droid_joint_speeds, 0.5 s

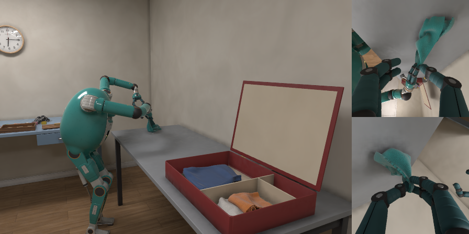R joints 95 11 -69 77 80 -37 -54, 437 320 153, 3 82 -56, -71 41 57, 0, tips 0 -6 142, 12 6 144, -12 6 144. L joints 84 131 -86 103 -27 70 -8, 333 476 236, 24 -57 -78, 95 31 7, 39, tips 0 29 145, 12 -28 147, -12 -28 147. Torso joints 440. Base. Camera 580 -2085 608, 4 98 -18, 100 -5 0

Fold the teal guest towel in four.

[0.25, 0.15, 0.09, 0.08, 0.34, -0.34, -0.52, 1.00, 0.000, 0.000, 0.000, 0.000, 0.000, 0.000, 0.000, 0.000, 0.000, 0.00, 0.01, 0.01, 0.00, 0.00, 0.01, 0.00, 0.69, 0.000, 0.000, 0.000, 0.000, 0.000, 0.000, 0.000, 0.000, 0.000, -0.002, 0.000, 0.000, 0.000]
